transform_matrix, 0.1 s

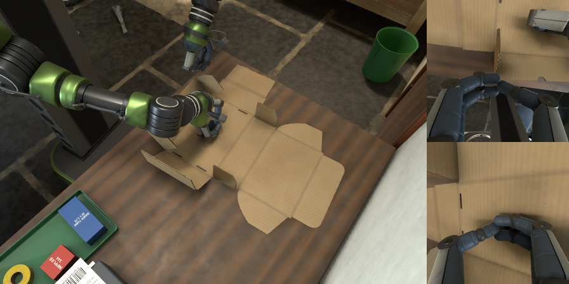R 547 57 8, 26 36 -90, 10 -93 -34, 0, tips 0 -7 128, 12 3 130, -12 1 125. L 429 143 91, 4 -11 -99, 0 -99 11, 0, tips 0 7 128, 12 -6 130, -12 -5 130. Base. Camera 799 -376 745, -27 44 -86, 85 53 1
right matrix: 0.961 0.103 0.258 0.547 0.004 -0.934 0.357 0.057 0.277 -0.342 -0.898 0.008; gripper: 0.000; thumb: 0.000 -0.007 0.128; index: 0.012 0.003 0.130; middle: -0.012 0.001 0.125
left matrix: 0.999 -0.002 0.044 0.429 0.003 -0.994 -0.107 0.143 0.043 0.107 -0.993 0.091; gripper: 0.000; thumb: 0.000 0.007 0.128; index: 0.012 -0.006 0.130; middle: -0.012 -0.005 0.130
base: 0.000 0.000 0.000

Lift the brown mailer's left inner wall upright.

right matrix: 0.962 0.104 0.254 0.544 0.002 -0.928 0.373 0.058 0.275 -0.358 -0.892 -0.005; thumb: 0.000 -0.006 0.128; middle: -0.012 0.008 0.131
left matrix: 0.999 -0.011 0.050 0.446 -0.004 -0.988 -0.153 0.188 0.051 0.152 -0.987 0.096; gripper: 0.007; thumb: 0.000 0.013 0.129; index: 0.012 -0.011 0.130; middle: -0.012 -0.011 0.130
